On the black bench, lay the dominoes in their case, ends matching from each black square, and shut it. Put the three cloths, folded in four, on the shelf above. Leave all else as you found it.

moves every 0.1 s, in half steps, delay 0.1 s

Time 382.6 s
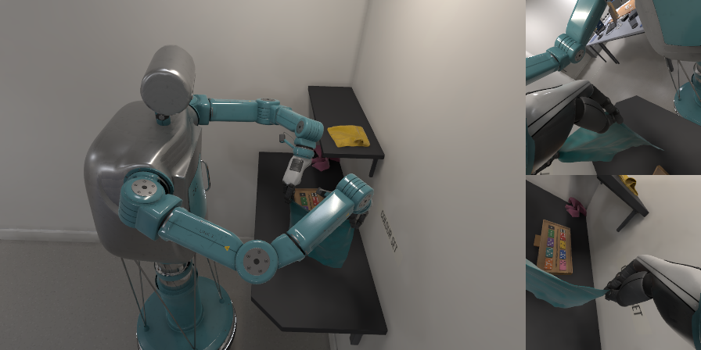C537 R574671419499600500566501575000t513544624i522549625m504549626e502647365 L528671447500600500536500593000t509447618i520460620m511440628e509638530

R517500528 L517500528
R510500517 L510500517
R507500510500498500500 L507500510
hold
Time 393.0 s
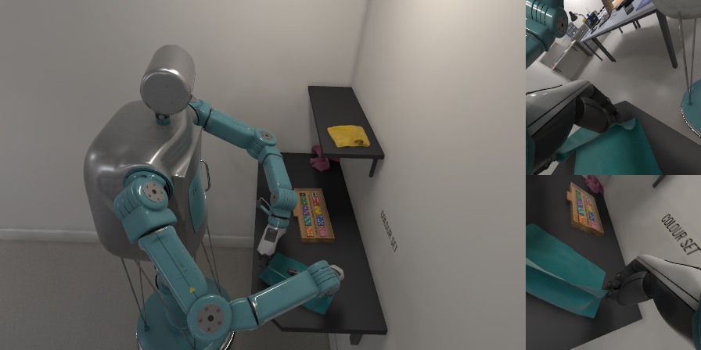C537 R556718391500600500565500576000t513544624i522549625m504549626e477668343 L510719419500600500536500593000t509447618i520460620m511440628e504661508

R518526529 L518524531
R518526529 L518524531
R518526529 L518524531
R518526531 L518524529
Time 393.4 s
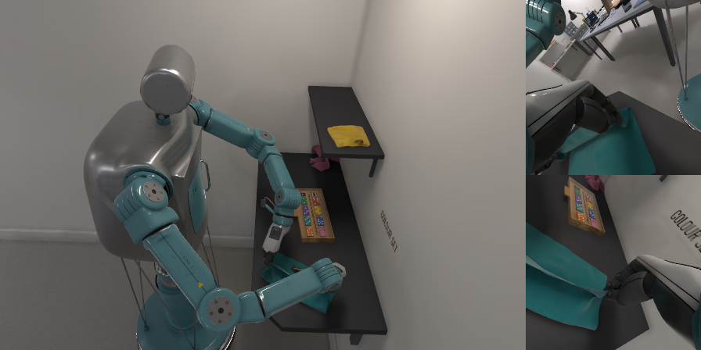C537 R560724398500600500565500576000t513544624i522549625m504549626e481671349 L514724425500600500536500593000t509447618i520460620m511440628e503664513

R520524530 L518526529
R519524529 L519524529
R514520522 L515520524
R510514517 L510514517
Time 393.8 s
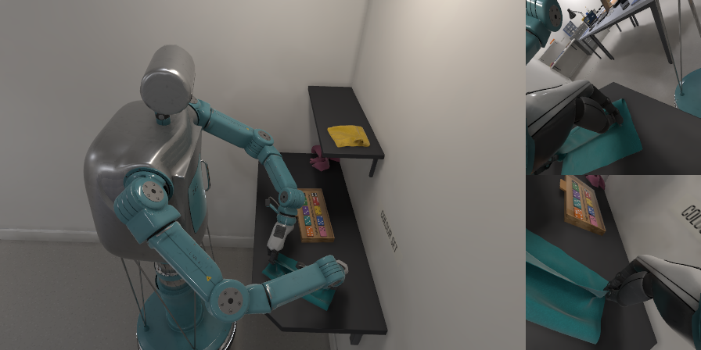C537 R564729404500600500565500576000t513544624i522549625m504549626e485673356 L518729431500600500536500593000t509447618i520460620m511440628e502666516

R504508509 L504506509
hold
R500500500
hold
hold
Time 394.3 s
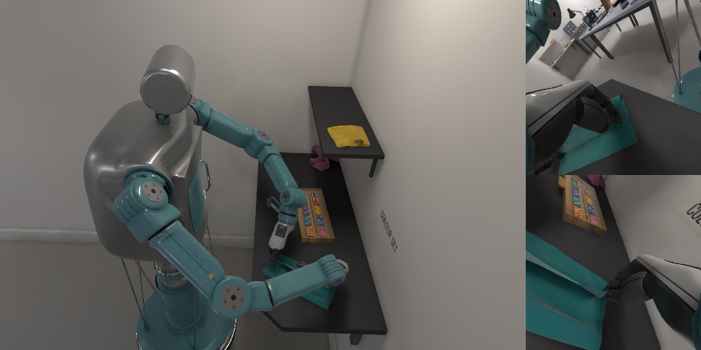C537 R565730406500600500566500576000t513544624i522549625m504549626e486673359 L519730433500600500536500593000t509447618i520460620m511440628e501667518

R502502504497500503500 L503502501498502501500
R504504505495500504500 L504504505493504503500
R507506510492498506500 L505506511487504506500
R508508512489498509500 L507508515482506508500
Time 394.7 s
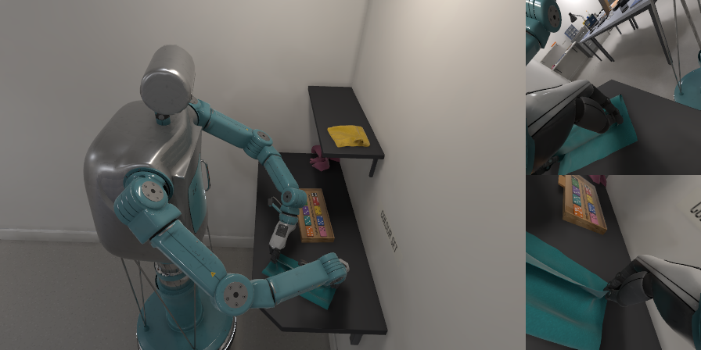C537 R565731406498600498565503576000t513544624i522549625m504549626e487673360 L519731434498600497538504592000t509447618i520460620m511440628e501668518

R509508516487498510500 L507508516480506509500
R511508515487498510500 L507508516481506506500
R509506511491498509500 L506506513485504505500
R505502506494498505500 L503504507489502505500t511477486
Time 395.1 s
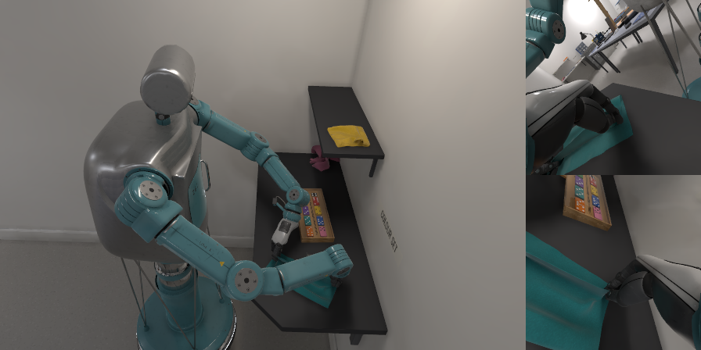C537 R567733409490599489563515576000t513544624i522549625m504549626e493670368 L520732437492598483541519589000t509447618i520460620m511440628e498672521

L502502504
R501500502
hold
hold
Ri495472483 L500500500500502500500t511478487
